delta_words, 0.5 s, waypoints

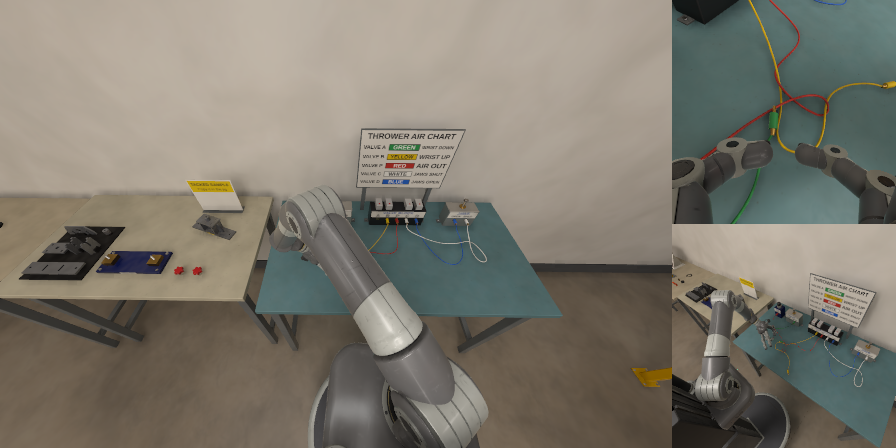R 2 844 545, 69 70 16, 37 -16 -92, 21, tips 0 -23 158, 30 125 157, 0 21 160, -30 125 157. Base. Head 6 49. Camera 915, 0 75 66, 100 0 0

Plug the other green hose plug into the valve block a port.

R left 4 down 4 near 3 cw 1 open 1t500500500i500500499m500500500r500500500 B500500500 E499500
